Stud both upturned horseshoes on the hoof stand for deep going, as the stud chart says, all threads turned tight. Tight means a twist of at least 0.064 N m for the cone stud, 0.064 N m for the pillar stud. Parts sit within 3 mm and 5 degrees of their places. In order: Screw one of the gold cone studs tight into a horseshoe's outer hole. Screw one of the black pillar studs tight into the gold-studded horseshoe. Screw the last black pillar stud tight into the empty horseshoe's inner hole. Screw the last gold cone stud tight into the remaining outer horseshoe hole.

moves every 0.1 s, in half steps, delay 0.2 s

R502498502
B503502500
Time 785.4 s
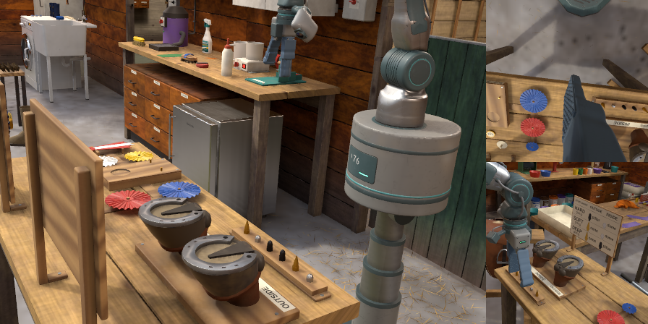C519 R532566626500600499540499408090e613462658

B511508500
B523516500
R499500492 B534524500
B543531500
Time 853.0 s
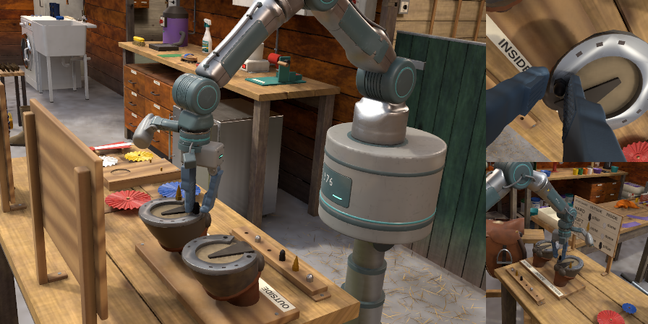C519 R479622514500600500406500534023e539503565

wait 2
R500498502500476500500
R498498500500450500500
R498498498500420500500
R501498494500400500500
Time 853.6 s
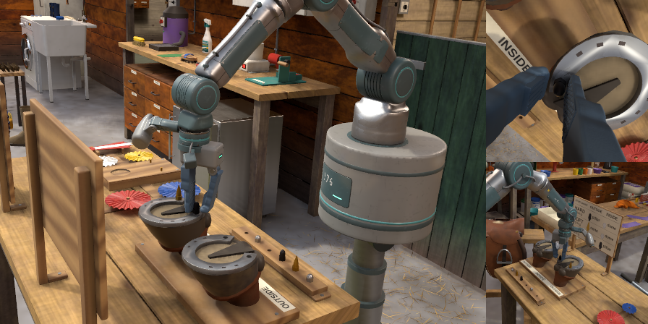C519 R478622514500600500403500523023e539503565

R505498493500388498500
R505498493500386498500
R506496495500384500500
R510496495498384500500
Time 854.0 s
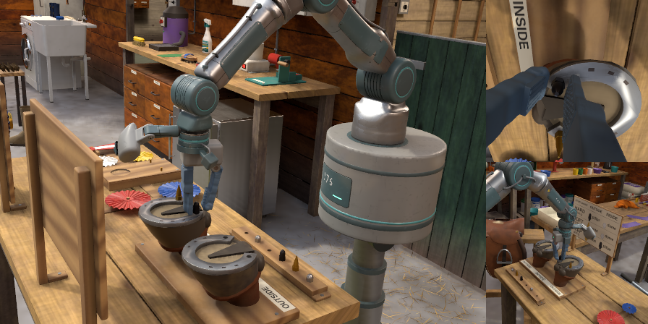C519 R479622513500600500411501454023e539504564

R512496497498386498500
R510496501500386498500
R510498503500386500500
R511498505500386500500
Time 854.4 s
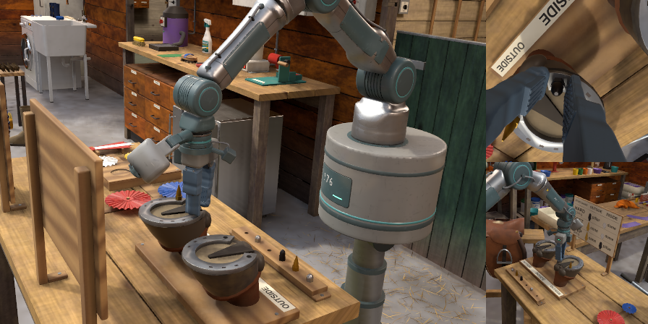C519 R480622511500600500474500403023e540504563

R513498507500386498500
R511496507500384498500
R509496509500384498500
R507496511500386498500
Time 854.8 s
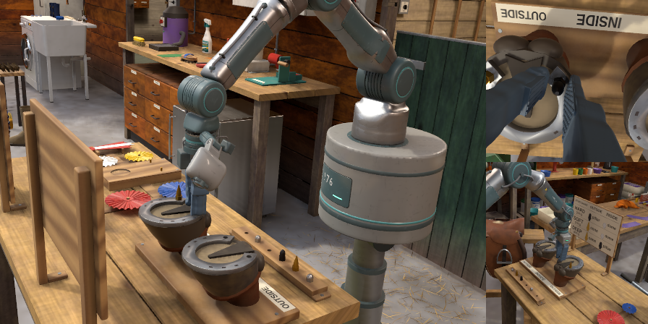C519 R482622512500600500553500415023e541502563

R505496512500386498500
R503498512500386498500
R501498514502386500500
R499498514502386500500
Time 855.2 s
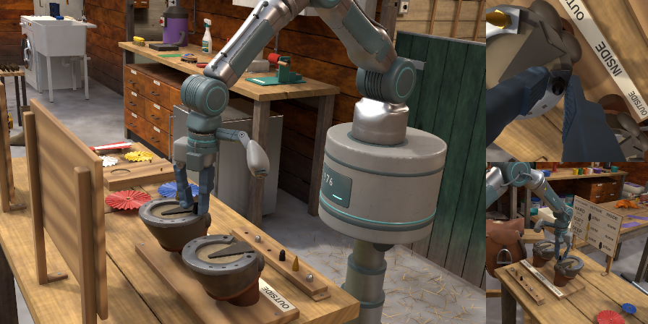C519 R483622513500600500598500482023e541501565

R499496512500386500500
R495496511500386498500
R493496511502384500500
R493498509502384500500
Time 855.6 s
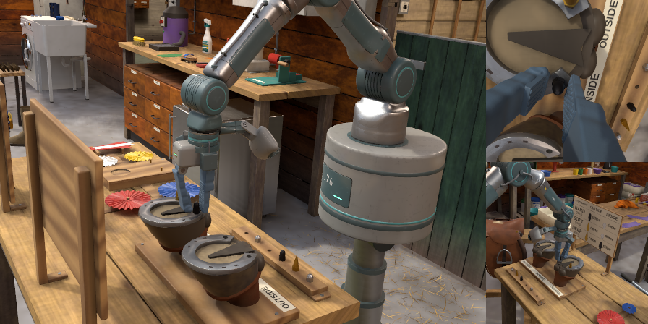C519 R483622515500600500581500559023e541500566

R493498507500386500500
R492498505500390500500
R494498501500408500500
R498498498500432500487
